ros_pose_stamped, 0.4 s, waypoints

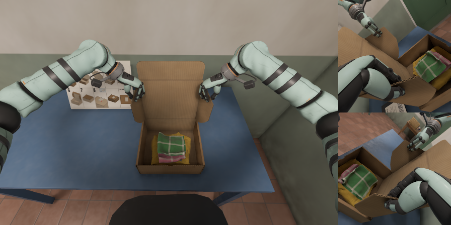R 471 -163 311, -6 0 -100, 14 99 -1, 0, tips 11 25 104, 16 35 103, 3 42 104. L 485 114 309, -6 0 -100, -7 100 1, 0, tips 11 -26 105, 19 -35 103, 3 -42 103. Base. Head -2 49. Camera 82 -3 701, 64 -2 -77, -3 -100 0
right_pose: {position: {x: 0.4708, y: -0.1626, z: 0.3106}, orientation: {x: -0.072, y: -0.997, z: 0.001, w: 0.029}}
right_gripper: {position: 0.0004}
right_thumb: {thumb_x: 0.0106, thumb_y: 0.0255, thumb_z: 0.1042}
right_index: {index_x: 0.0161, index_y: 0.0348, index_z: 0.1027}
right_middle: {middle_x: 0.0031, middle_y: 0.0421, middle_z: 0.1045}
left_pose: {position: {x: 0.4853, y: 0.1144, z: 0.3091}, orientation: {x: 0.035, y: -0.999, z: -0.003, w: 0.031}}
left_gripper: {position: 0.0000}
left_thumb: {thumb_x: 0.0108, thumb_y: -0.0262, thumb_z: 0.1046}
left_index: {index_x: 0.0194, index_y: -0.0349, index_z: 0.1029}
left_middle: {middle_x: 0.0034, middle_y: -0.0421, middle_z: 0.1033}
base: {forward: 0.0000, left: 0.0000, turn_left: 0.000}
head: {pan: -0.029, tilt: 0.851}

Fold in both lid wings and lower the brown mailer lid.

right_pose: {position: {x: 0.4712, y: -0.1486, z: 0.3086}, orientation: {x: -0.101, y: -0.994, z: 0.001, w: 0.030}}
right_gripper: {position: 0.0003}
right_thumb: {thumb_x: 0.0121, thumb_y: 0.0379, thumb_z: 0.1013}
right_index: {index_x: 0.0161, index_y: 0.0286, index_z: 0.0996}
right_middle: {middle_x: 0.0033, middle_y: 0.0409, middle_z: 0.1038}
left_pose: {position: {x: 0.4849, y: 0.1004, z: 0.3071}, orientation: {x: 0.062, y: -0.998, z: -0.003, w: 0.032}}
left_gripper: {position: 0.0004}
left_thumb: {thumb_x: 0.0128, thumb_y: -0.0395, thumb_z: 0.1006}
left_index: {index_x: 0.0161, index_y: -0.0306, index_z: 0.1002}
left_middle: {middle_x: 0.0035, middle_y: -0.0422, middle_z: 0.1034}
base: {forward: -0.0001, left: -0.0001, turn_left: 0.000}
head: {pan: -0.028, tilt: 0.849}
